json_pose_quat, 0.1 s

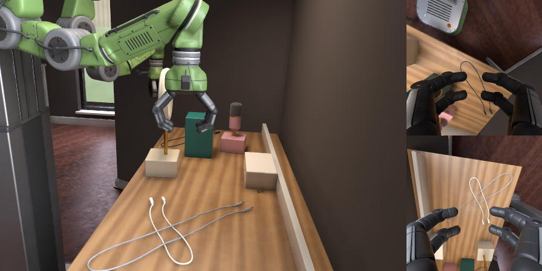R 452 -320 1071, 0 0 -100, -100 -6 0, 52, tips 18 -34 133, 18 34 133, -18 34 133, -18 -33 133. L 283 471 980, 0 0 -100, -34 94 0, 24, tips 18 20 131, 18 -20 131, -18 -20 131, -18 20 131. Base. Camera 482 -1051 1292, 2 95 -30, 100 -1 4
{"right": {"position": [0.452, -0.320, 1.071], "rotation": [0.001, -0.729, 0.685, 0.001], "gripper": 0.052, "thumb": [0.018, -0.034, 0.133], "index": [0.018, 0.034, 0.133], "middle": [-0.018, 0.034, 0.133], "ring": [-0.018, -0.033, 0.133]}, "left": {"position": [0.283, 0.471, 0.980], "rotation": [0.000, 0.174, -0.985, -0.001], "gripper": 0.024, "thumb": [0.018, 0.020, 0.131], "index": [0.018, -0.020, 0.131], "middle": [-0.018, -0.020, 0.131], "ring": [-0.018, 0.020, 0.131]}, "base": [0.000, 0.000, 0.000]}

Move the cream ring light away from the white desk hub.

{"right": {"rotation": [-0.001, -0.729, 0.685, 0.001], "gripper": 0.051, "ring": [-0.018, -0.034, 0.133]}, "left": {"rotation": [0.000, 0.174, -0.985, 0.000]}, "base": [-0.005, -0.044, -0.039]}
